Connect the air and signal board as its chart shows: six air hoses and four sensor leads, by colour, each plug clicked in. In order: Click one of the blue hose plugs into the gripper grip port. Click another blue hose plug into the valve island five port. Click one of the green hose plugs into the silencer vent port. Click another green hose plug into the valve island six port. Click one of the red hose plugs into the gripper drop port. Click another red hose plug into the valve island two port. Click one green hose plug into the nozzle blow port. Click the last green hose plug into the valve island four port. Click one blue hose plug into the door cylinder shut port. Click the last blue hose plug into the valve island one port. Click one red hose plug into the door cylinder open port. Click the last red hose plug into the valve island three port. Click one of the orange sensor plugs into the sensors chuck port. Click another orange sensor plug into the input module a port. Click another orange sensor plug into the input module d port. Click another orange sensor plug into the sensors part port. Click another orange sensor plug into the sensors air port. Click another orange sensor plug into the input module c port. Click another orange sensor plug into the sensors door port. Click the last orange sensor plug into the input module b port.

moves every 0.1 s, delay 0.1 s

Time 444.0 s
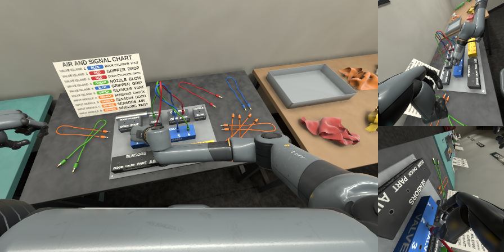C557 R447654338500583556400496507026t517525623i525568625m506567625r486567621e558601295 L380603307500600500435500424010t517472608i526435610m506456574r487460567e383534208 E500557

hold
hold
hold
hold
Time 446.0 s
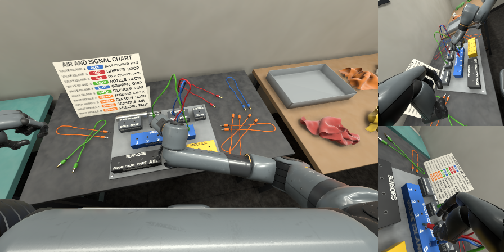C557 R472642337509596528432485572025t517526623i525567624m506567625r486568621e570611280 L380603307500600500435500424010t517472608i526435610m506456574r487460567e383534208 E500557

R499517513499504501500
R496517512
R496513510
R498507505
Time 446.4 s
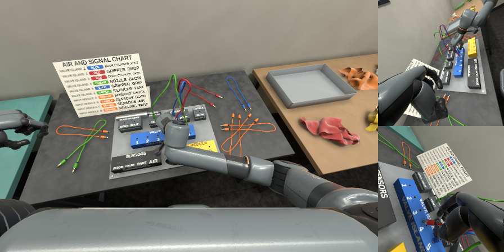C557 R474648342508596525439485577025t517526623i525567624m506567625r486568621e569612278 L380603307500600500435500424010t517472608i526435610m506456574r487460567e383534208 E500557

hold
hold
hold
R500505502
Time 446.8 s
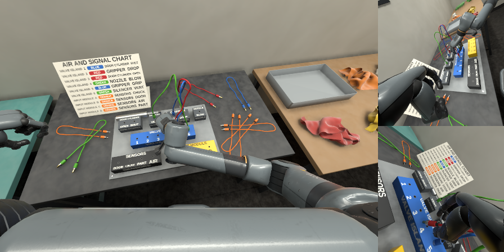C557 R473650343508596526438485577025t517526623i525567624m506567625r486568621e568612279 L380603307500600500435500424010t517472608i526435610m506456574r487460567e383534208 E500557

R500511503
R499513503
R499513503
R500511503501500500500
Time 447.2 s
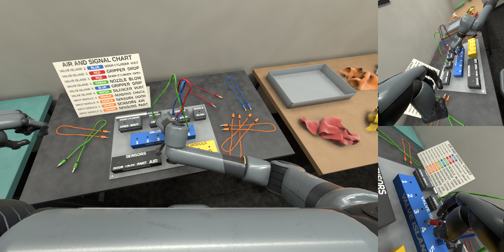C557 R473654344508596526439485577025t517526623i525567624m506567625r486568621e567612278 L380603307500600500435500424010t517472608i526435610m506456574r487460567e383534208 E500557

R500507502
R500504501
hold
hold
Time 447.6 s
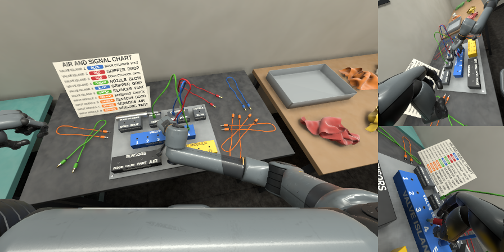C557 R473657345508596527439484577025t517526623i525567624m506567625r486568621e566613278 L380603307500600500435500424010t517472608i526435610m506456574r487460567e383534208 E500557

hold
Rt500504500i500497500m500494499r500496500
Rm500494499
Rt500504500i500497500m500495500r500495500
Rt500504500i500497500m500496500r500495500
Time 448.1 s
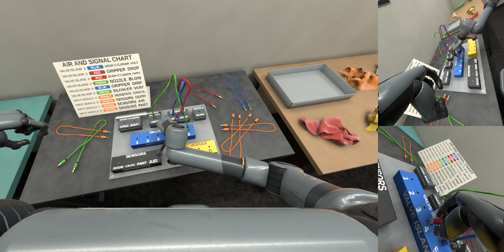C557 R473657345508596526439484577018t517529623i525564624m506562624r486564621e566613278 L380603307500600500435500424010t517472608i526435610m506456574r487460567e383534208 E500557

Ri500497500m500496500r500495500
Rt500504500i500497500m500495500r500495500
Rt500504500i500496500m500496500r500495500
Rt500499500m500495500r500495500
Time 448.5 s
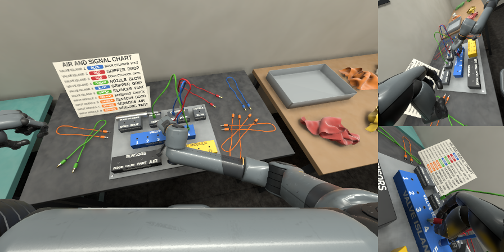C557 R473657345508596526439484577011t517532624i525561624m506558625r486559621e566613278 L380603307500600500435500424010t517472608i526435610m506456574r487460567e383534208 E500557

Rt500501500i500501500m500499500
Rt502515495i500494498m500497498
Rt503530488i499487495m500494496
Rt505537481i498480491m500490494
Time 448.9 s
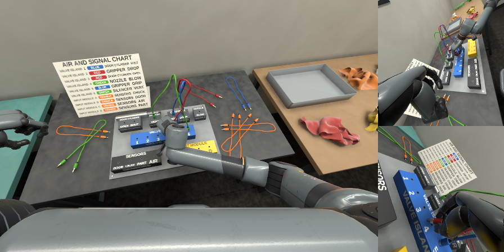C557 R473657345508596526439484577008t517534623i525560624m506557625r487554621e566613278 L380603307500600500435500424010t517472608i526435610m506456574r487460567e383534208 E500557

Rt505533484m500489495
Ri498478490m500488494r500499500
Ri498477490
hold
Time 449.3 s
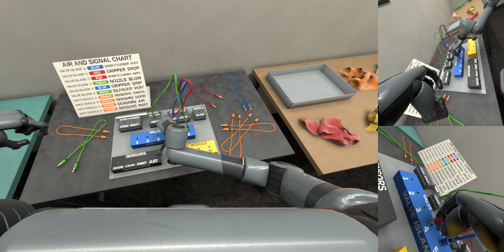C557 R473657345508596527439484577004t515539622i525561625m506557624r487554621e566613278 L380603307500600500435500424010t517472608i526435610m506456574r487460567e383534208 E500557

hold
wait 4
Rt508530485m500488494
hold
hold
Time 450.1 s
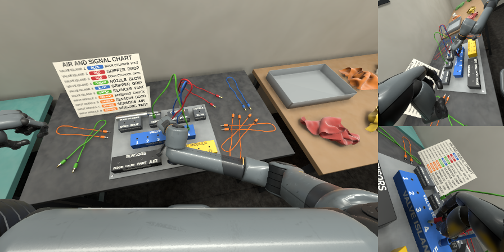C557 R473657345508596526439484577004t515538622i525561625m506556624r487553621e566613278 L380603307500600500435500424010t517472608i526435610m506456574r487460567e383534208 E500557

Rt504516494i499488496m500494497
Rt499500500i500499500m500501500
Rt500499500i500501500r500501500
Rt500499500i500502500m500501500r500502500
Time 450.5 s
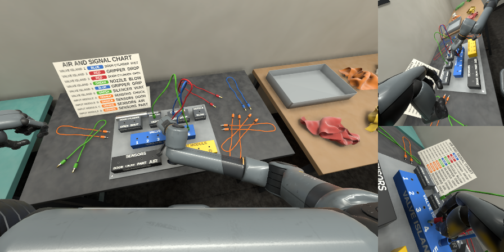C557 R473657345508596526439484577007t515537622i525562625m506558625r487553621e566613278 L380603307500600500435500424010t517472608i526435610m506456574r487460567e383534208 E500557

Rt500499500i500502500m500502500r500503500
Rt500498500i500502500m500503500r500504500
Rt501493500i500505499m500508499r499509500
Rt501493501i500504500m500506500r499509500
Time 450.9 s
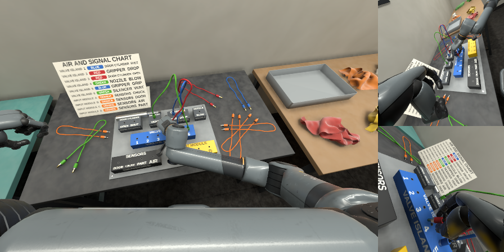C557 R473657345508596526439484577011t515535622i525565625m506560625r487557621e566613278 L380603307500600500435500424010t517472608i526435610m506456574r487460567e383534208 E500557

Rt501495501i500502500
Ri500498500
Rt501499500
hold
R499499499
R498498498
